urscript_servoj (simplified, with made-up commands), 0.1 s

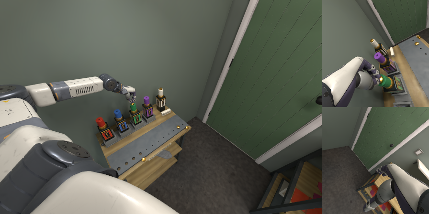R joints -2 142 -33 122 -32 7 163, 424 -458 392, 0 0 -100, 100 0 0, 96, tips 15 -12 123, 21 106 124, 4 106 125, -13 107 122, -28 104 102. L joints 21 88 -36 97 83 -38 6, 505 512 264, 1 1 -100, -100 9 -1, 0, tips 15 -39 125, 23 -49 125, 6 -50 125, -10 -41 66, -21 -40 59. Torso joints 850. Base. Head 32 44. Camera 116 40 766, 61 38 -69, 53 -85 0
right: servoj([-0.0271, 2.4718, -0.5823, 2.1325, -0.5667, 0.1179, 2.8502])
right: rq_move(0)
right: set_thumb([0.015, -0.012, 0.123])
right: set_index([0.021, 0.106, 0.124])
right: set_middle([0.004, 0.106, 0.125])
right: set_ring([-0.013, 0.107, 0.122])
right: set_little([-0.028, 0.104, 0.102])
left: servoj([0.3734, 1.5382, -0.6278, 1.6966, 1.4422, -0.6685, 0.0965])
left: rq_move(255)
left: set_thumb([0.015, -0.039, 0.125])
left: set_index([0.023, -0.049, 0.125])
left: set_middle([0.006, -0.050, 0.125])
left: set_ring([-0.010, -0.041, 0.066])
left: set_little([-0.021, -0.040, 0.059])
set_torso([0.850])
set_base([0.000, 0.000, 0.0000])
set_head([0.5586, 0.7680])

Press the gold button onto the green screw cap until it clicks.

right: servoj([-0.0289, 2.4706, -0.5827, 2.1328, -0.5672, 0.1160, 2.8499])
left: servoj([0.3634, 1.4841, -0.6426, 1.6482, 1.4284, -0.6648, 0.0663])
left: set_thumb([0.016, -0.047, 0.122])
left: set_index([0.023, -0.047, 0.124])
left: set_middle([0.006, -0.047, 0.123])
left: set_ring([-0.010, -0.041, 0.064])
left: set_little([-0.021, -0.040, 0.058])
set_torso([0.849])
set_base([0.000, 0.000, -0.0004])
